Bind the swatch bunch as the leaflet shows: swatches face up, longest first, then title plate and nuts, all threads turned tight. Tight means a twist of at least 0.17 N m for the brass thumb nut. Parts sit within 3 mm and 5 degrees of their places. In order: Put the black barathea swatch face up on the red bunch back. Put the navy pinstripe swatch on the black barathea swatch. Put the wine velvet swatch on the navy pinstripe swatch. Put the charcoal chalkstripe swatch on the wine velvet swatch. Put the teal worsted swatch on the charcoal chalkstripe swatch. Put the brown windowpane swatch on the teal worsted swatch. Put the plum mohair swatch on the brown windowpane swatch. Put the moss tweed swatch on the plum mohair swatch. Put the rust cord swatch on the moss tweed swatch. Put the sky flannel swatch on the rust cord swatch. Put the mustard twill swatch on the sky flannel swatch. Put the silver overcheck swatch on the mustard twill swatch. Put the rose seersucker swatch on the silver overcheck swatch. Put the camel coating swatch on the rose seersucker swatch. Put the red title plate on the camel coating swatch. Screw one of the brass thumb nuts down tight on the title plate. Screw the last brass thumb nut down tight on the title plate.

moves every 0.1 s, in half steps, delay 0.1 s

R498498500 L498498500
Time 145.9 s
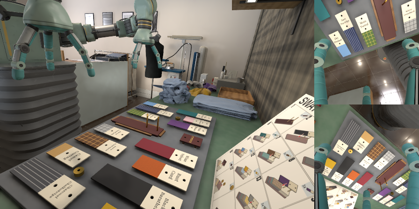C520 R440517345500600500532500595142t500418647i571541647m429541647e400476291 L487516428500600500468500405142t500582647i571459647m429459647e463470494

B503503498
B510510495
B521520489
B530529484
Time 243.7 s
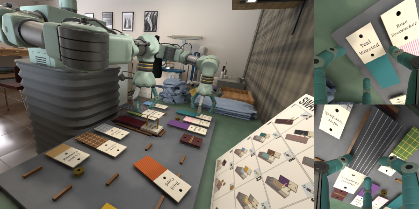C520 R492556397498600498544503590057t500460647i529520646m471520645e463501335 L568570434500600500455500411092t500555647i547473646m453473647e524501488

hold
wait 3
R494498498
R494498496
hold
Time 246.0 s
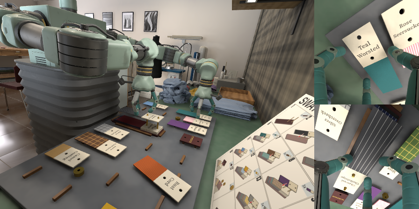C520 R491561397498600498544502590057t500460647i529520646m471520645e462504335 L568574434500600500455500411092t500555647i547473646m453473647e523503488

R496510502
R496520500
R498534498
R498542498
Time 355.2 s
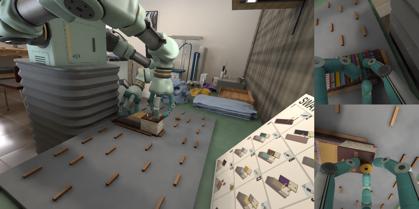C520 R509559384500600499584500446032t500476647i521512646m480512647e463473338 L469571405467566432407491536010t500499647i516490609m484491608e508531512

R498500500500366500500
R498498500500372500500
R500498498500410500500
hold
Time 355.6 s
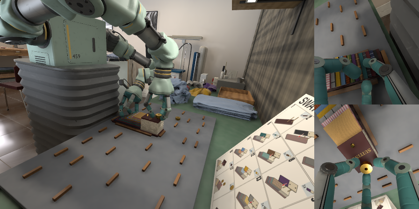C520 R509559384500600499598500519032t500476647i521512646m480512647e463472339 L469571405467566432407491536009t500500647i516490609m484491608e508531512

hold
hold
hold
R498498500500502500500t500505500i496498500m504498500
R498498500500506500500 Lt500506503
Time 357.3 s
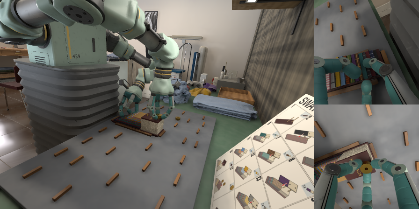C520 R509559384499600500499500400020t500481647i515509646m486510646e463477337 L469571405467566432407491536009t500500646i516490609m484491608e508531512

R500498500500634498500
R500498498500634498500
R500498498500634500500
R500498500500634500500
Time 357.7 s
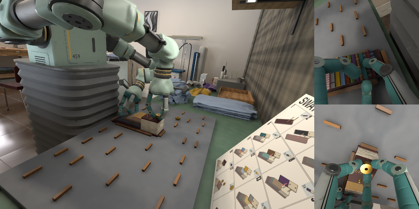C520 R509559384500600500425500434020t500482647i515509646m485510646e463480335 L469571405467566432407491536009t500500646i516490609m484491608e508531512

R500498500500634500500
R500498498500632500500i491492495m510490494
R500498498500632500500
R500498498500634500500
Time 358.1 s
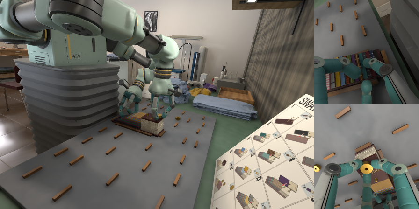C520 R509559384500600501401500510020t500482647i515510646m485509646e462484334 L469571405467566432407491536009t500500646i516490609m484491608e508531512

R500498498498634500500 Lt500505503
R500498498498634500500
R500498498500634500500
R500498498500634498500
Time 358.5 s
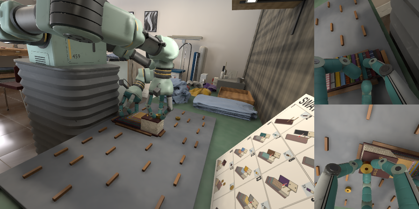C520 R509559384500600500441500581020t500482647i515509646m485509646e462488334 L469571405467566432407491536009t500500646i516490609m484491608e508531512

R500498498500634498500
R500498498500634500500
R500498498500634500500 Lt500504503
R498498498500634500500
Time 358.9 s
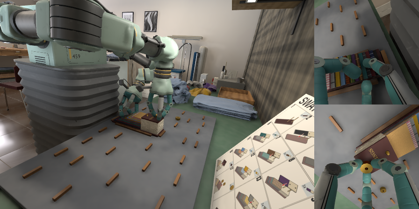C520 R509559384500600500521500598020t500482647i516509646m486509646e462493333 L469571405467566432407491536009t500500646i516490609m484491608e508531512

R498498498500632500500
R498498498500626500500
R498498498500588500500
hold
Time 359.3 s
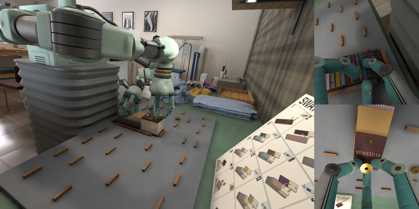C520 R509559384500600500582500557020t500482647i516509646m486509646e462498333 L469571405467566432407491537010t500499646i516490609m484491608e508531512

Rt500508497i492493496m507492496
Rt500506497i493494496m505493496
Lt500505504
Rt500505498i495496498m504495498
R498498498500498500500t500502499i498499499m502499499
R498498498500494500500t500499500i501500500m500501500 Lt500506503
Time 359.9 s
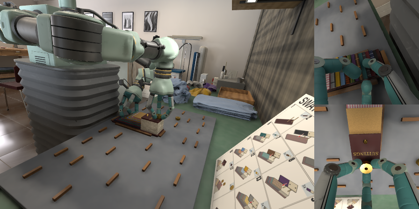C520 R509559384500600499585500553021t500481647i516509647m485509646e462498333 L469571405467566432407491537010t500499647i516490609m484491608e508531512

R498498498500484500500t500498500i502501500m499501500
R498498498500470500500t500497500i503501500m497501500 Lt500507503
R498498498500436500500t500496500i504502500m496502500
R498498500500400500500
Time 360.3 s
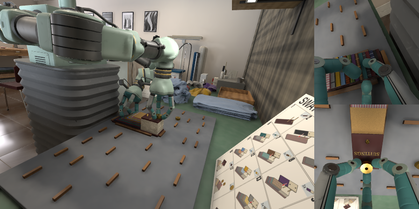C520 R509559384500600499577501564026t500478647i518511647m483510647e462497333 L469571405467566432407491536010t500499647i516490609m484491608e508531512

R498498500502374500500i502501500
R498498500502366500500m498501500
R498498498500366500500
R498498498500366500500m499500500
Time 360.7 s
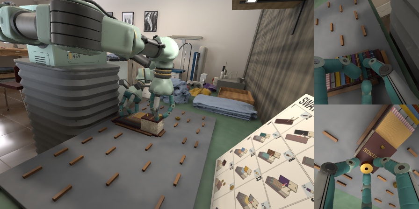C520 R509559384500600500512500599032t500476647i520512647m480512647e462491333 L469571405467566432407491536009t500500646i516490609m484491608e508531512

R498498500500366500500
R500498500500366500500
R498498498500366500500
R498498498500364500500
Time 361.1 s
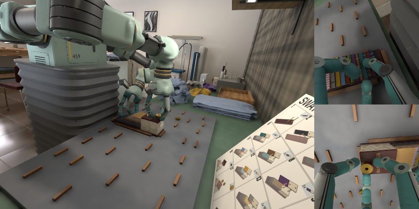C520 R509559384500600500434500575032t500476647i520512647m479512647e462486334 L469571405467566432407491536009t500500646i516490609m484491608e508531512

R498498498500364500500
R498498500500366500500
R498498498500366500500
R498498498502366500500
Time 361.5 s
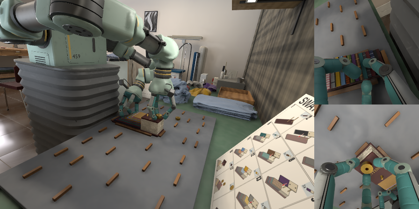C520 R509559384500600500400500500032t500476647i520512647m479512647e463482335 L469571405467566432407491536009t500500646i516490609m484491608e508531512

R498498498502366500500
R500498500500366500500 Lt500506503
R500498498500364500500
R500496500500364500500
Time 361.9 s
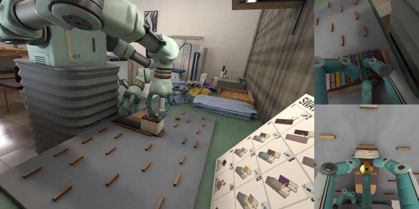C520 R509559384500600500433500426032t500476647i520512647m479512647e463478336 L469571405467566432407491536009t500500646i516490609m484491608e508531512

R498498498500366500500
R498498500500366500500
R496498498500366500500
R498498498500364500500
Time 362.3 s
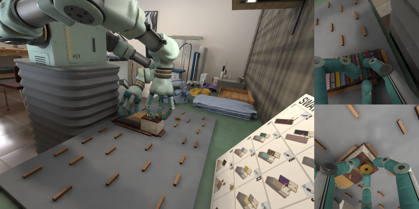C520 R509559384500600500511500401032t500476647i520512647m479512647e463476338 L469571405467566432407491536009t500500646i516490609m484491608e508531512

R498498498500364500500
R498498498500366500500
R498498500500366500500
R498498500500366500500 Lt500505503
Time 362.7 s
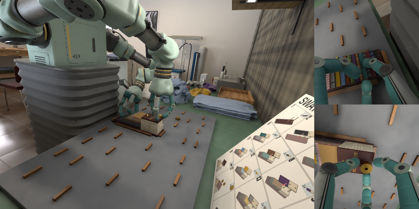C520 R509559384500600500582500442032t500476647i520512647m479512647e463473338 L469571405467566432407491536009t500500646i516490609m484491608e508531512

R498498500500364502500
R498498498500372500500
R500498498500412500500
hold
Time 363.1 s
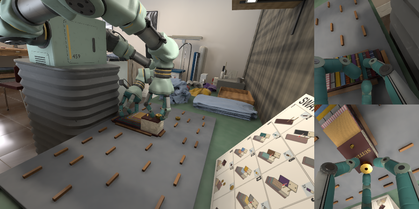C520 R509559384500600499598500520032t500476647i520512647m479512647e463472339 L469571405467566432407491536009t500500646i516490609m484491608e508531512

R498498498500488500500
hold
hold
R498498500500504500500t500505500i496498500m504498500
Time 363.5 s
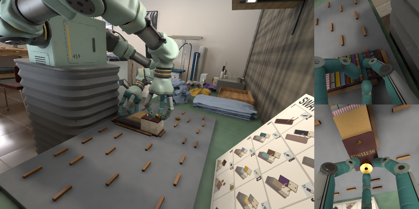C520 R509559384500600499595500530032t500476647i520512647m479512647e463472339 L469571405467566432407491536009t500500646i516490609m484491608e508531512

R498498500500506500500t500506500i495497500
R498498500500516500500t500506500m504497500
R498500498500530500500t500506500i495497500m505497500
R500500498500566500500t500501500i495497500 Lt500504503
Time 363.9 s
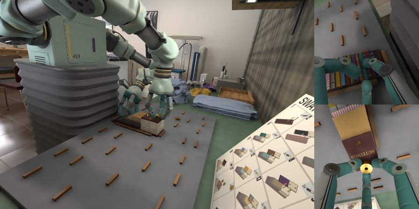C520 R509559384500600499597500524023t500481647i517510647m483510647e463472339 L469571405467566432407491536009t500500646i516490609m484491608e508531512

R500500498502602500500t500503499i498499499m502499499
R500500498502626500500t500506497i493497496m505497497
R498500498500632500500t500510495i489495494m509494495
R498498500500634500500t500511495i487494493m510493494
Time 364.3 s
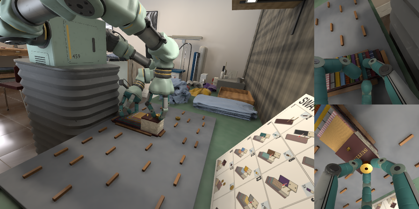C520 R509559384500600500593500463020t500482647i516508647m485509647e463474338 L469571405467566432407491536010t500499646i516490609m484491608e508531512

R498498500500634500500i488495494
R498498498500636500500 Lt500505504
R500498498500636500500
R500498498500634500500e500518494
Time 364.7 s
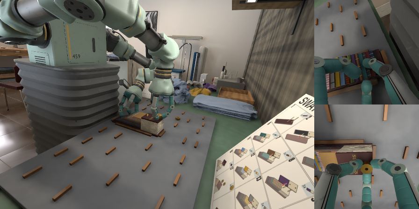C520 R509559384499600500534500406019t500483647i515509646m485509646e463475338 L469571405467566432407491537010t500499646i516490609m484491608e508531512

R498498498500634500500 Lt500506503
R498498498500634500500
R498498498498636500500 Lt500507503
R498498500498636500500
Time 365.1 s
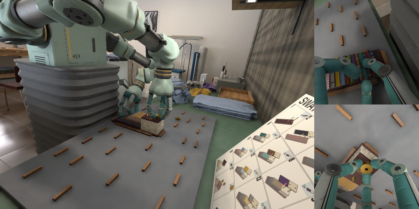C520 R509559384499600501453500412019t500483647i515509646m484509646e463478336 L469571405467566432407491536010t500499647i516490609m484491608e508531512

R498498500500636498500
R498498500500634498500
R498498500500634500500e498528492
R498498500500634500500
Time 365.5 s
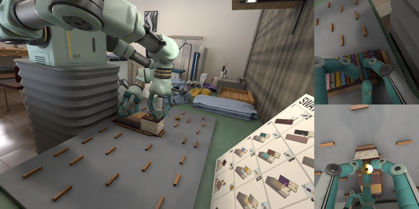C520 R509559384500600500403500477019t500483647i515509646m484509646e463481335 L469571405467566432407491536009t500500646i516490609m484491608e508531512

R498498500500636500500
R498498500500636500500
R498498500500636500500
R498498500500634500500
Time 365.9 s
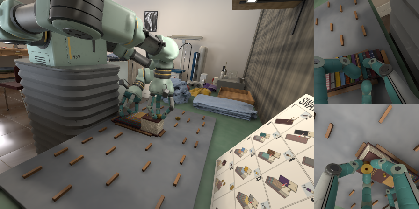C520 R509560384500600500418500557019t500483647i515509646m485509646e462486334 L469571405467566432407491536009t500500646i516490609m484491608e508531512

R498498500500634500500
R500498500500634500500
R500498500500636500500
R500498500500636500500
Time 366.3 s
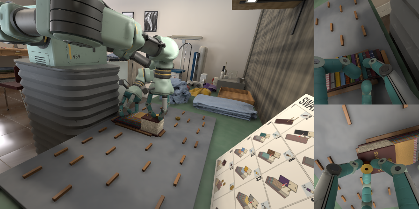C520 R509560384500600500488500599019t500483647i515509646m485509646e462491333 L469571405467566432407491536009t500500646i516490609m484491608e508531512

R500498498500636498500
R500498498500634498500
R500498498500626500500
R500498498500588500500
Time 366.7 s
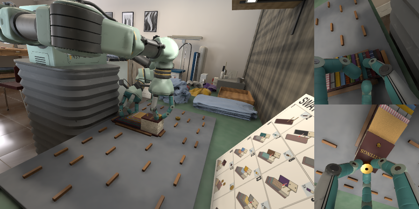C520 R509560384500600500566500575019t500483647i515509646m485509646e462496333 L469571405467566432407491536009t500500646i516490609m484491608e508531512

R500498500500544500500
hold
hold
hold
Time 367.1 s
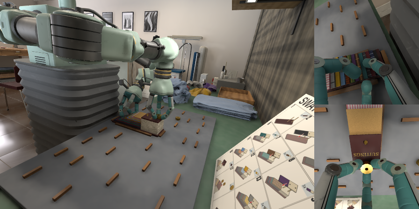C520 R509560384500600500585500552019t500483647i515509646m485509646e462498333 L469571405467566432407491536009t500500646i516490609m484491608e508531512

R500498498500496500500t500505498i494497497m505496498
R500498498500492500500t500499500i499500500m501500500
R500498498500484500500t500499500i501501500m499501500
R498498498500470498500t500498500i502501500m498502500
R498498500500432500500t500497500i503502500m496502500
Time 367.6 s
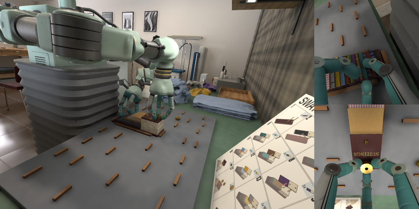C520 R509560384500600500582500558022t500481647i517510647m484510646e462497333 L469571405467566432407491536009t500500646i516490609m484491608e508531512

R498498500500394500500t500495500i504502500m496502500
R498498500500368500500t500496499
R498498498500360500500
R498498498500358500500
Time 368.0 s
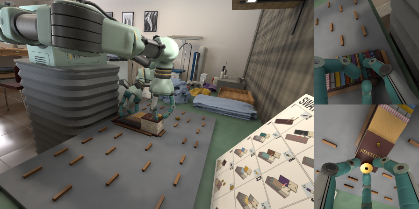C520 R509560384500600500530500595031t500476647i520512647m480512646e462492333 L469571405467566432407491536009t500500646i516490609m484491608e508531512

R498498498500358500500
R498498500500360500500t500501500
R498498500500360500500
R498498498500358500500
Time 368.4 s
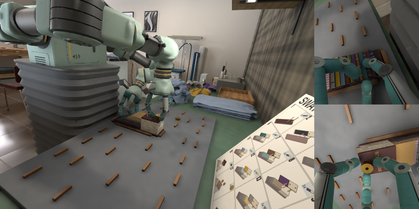C520 R509560384500600500445500584032t500476646i521512647m480512646e462486334 L469571405467566432407491536009t500500646i516490609m484491608e508531512

R498498498500358500500
R498498498500358500500
R498498498500358500500
R498498498500358500500
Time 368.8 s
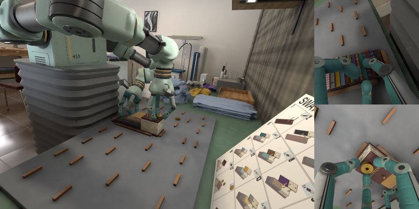C520 R509560384500600500401500510031t500476646i521512647m480512646e463482335 L469571405467566432407491536009t500500646i516490609m484491608e508531512

R498498498500360500500
R498498500500360500500
R498498500500358500500
R498498500500358500500
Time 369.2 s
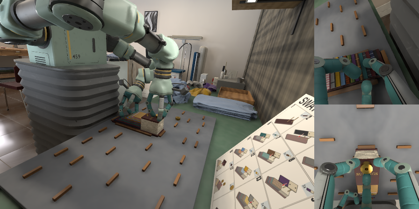C520 R509560384500600500429500430031t500476646i521512647m480512646e463478336 L469571405467566432407491536009t500500646i516490609m484491608e508531512

R498498498500358500500
R498498498500358500500
R498498498500358500500
R498498500500358500500
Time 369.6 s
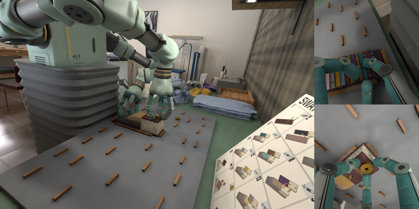C520 R509560384500600500510500401031t500476646i521512647m480512646e463476337 L469571405467566432407491536009t500500646i516490609m484491608e508531512

R500498498500358500500
R500498498500358500500
R498498498500358500500
R498498500500360502500
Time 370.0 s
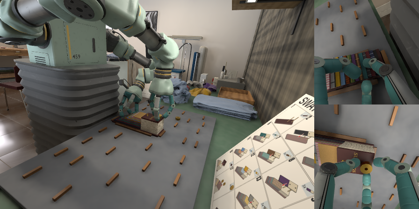C520 R510559384500600500584500445031t500476646i521512647m480512646e463473338 L469571405467566432407491536009t500500646i516490609m484491608e508531512

R498498500500366500500
R500498498500408500500
R498498498500454500500
hold
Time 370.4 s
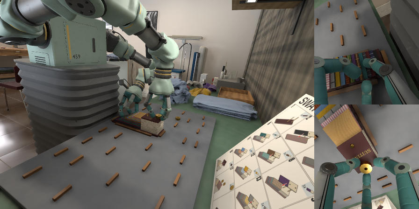C520 R510559384500600500599500514031t500476646i521512647m480512646e463472339 L469571405467566432407491536009t500500646i516490609m484491608e508531512

hold
hold
R498498498500504500500t500503500i496498499m503498500
R498498498500506500500t500504500i495497499m504498500
